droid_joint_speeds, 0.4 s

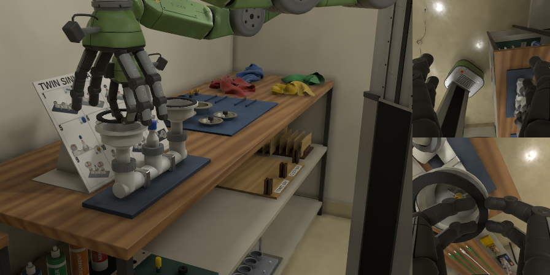R joints -20 40 17 46 133 130 47, 624 0 205, 0 0 -100, -28 96 0, 10, tips 18 -14 130, 18 12 130, -18 13 131, -18 -14 131. L joints 7 49 26 34 126 141 -113, 680 270 308, 0 0 -100, 62 -78 0, 126, tips 18 74 147, 18 -74 147, -18 -74 147, -18 74 147. Torso joints 827. Base. Camera 762 1006 492, -28 -91 -31, -96 29 0

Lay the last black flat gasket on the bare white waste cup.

[0.02, -0.02, -0.03, 0.03, 0.12, -0.07, 0.01, 1.00, 0.000, 0.000, 0.000, 0.000, 0.000, 0.000, 0.000, 0.000, 0.000, 0.000, 0.000, 0.000, 0.00, 0.01, -0.01, 0.00, 0.01, -0.01, 0.00, 0.00, 0.000, 0.000, 0.000, 0.000, 0.000, 0.000, 0.000, 0.000, 0.000, 0.000, 0.000, 0.000, 0.000, 0.000, 0.000, 0.000]
